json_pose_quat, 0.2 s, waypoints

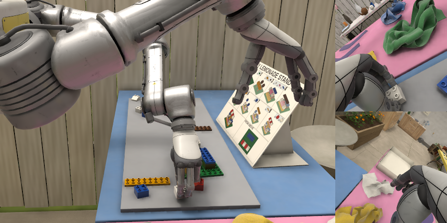R 690 -400 351, 0 0 -100, 100 0 0, 104, tips 9 -10 133, 25 112 135, 7 113 135, -11 113 131. L 559 -218 45, 0 0 -100, -13 99 0, 25, tips 15 -30 134, 25 -72 135, 7 -72 135, -11 -44 66. Base. Camera 447 -998 538, 9 94 -34, 100 -8 2
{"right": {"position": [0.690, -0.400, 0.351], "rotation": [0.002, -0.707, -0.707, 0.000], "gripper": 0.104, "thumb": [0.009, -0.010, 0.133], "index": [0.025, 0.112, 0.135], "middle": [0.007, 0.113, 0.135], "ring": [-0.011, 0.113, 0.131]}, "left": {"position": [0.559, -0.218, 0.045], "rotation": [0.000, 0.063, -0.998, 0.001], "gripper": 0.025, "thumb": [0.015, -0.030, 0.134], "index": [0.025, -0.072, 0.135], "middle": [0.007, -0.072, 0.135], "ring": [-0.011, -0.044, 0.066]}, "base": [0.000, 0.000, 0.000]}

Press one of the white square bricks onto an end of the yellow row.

{"left": {"position": [0.567, -0.196, 0.073], "gripper": 0.011, "thumb": [0.019, -0.065, 0.120], "index": [0.023, -0.054, 0.130], "middle": [0.006, -0.054, 0.128], "ring": [-0.011, -0.045, 0.063]}}
